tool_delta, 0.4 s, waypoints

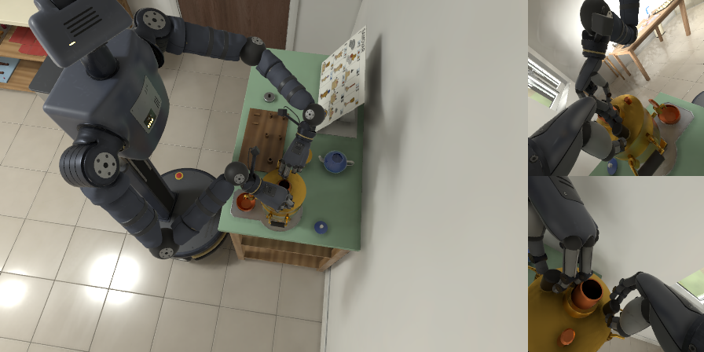R 71 1059 368, 19 98 -7, 93 -21 -30, 26, tips 15 26 124, 24 67 125, 6 67 126, -10 43 56, -22 42 51. L 95 1059 489, -9 98 -18, 44 20 87, 26, tips 14 -27 124, 24 -68 126, 6 -67 125, -10 -43 56, -22 -42 51. Base. Camera 1313, 1 92 40, 100 -1 0

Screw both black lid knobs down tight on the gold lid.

R499499500500514435503t500498500i500502500m500503500r500496505l501497504 L503500500500486436501t500501500i500500500m500499500r499500500l501501501 B500500500
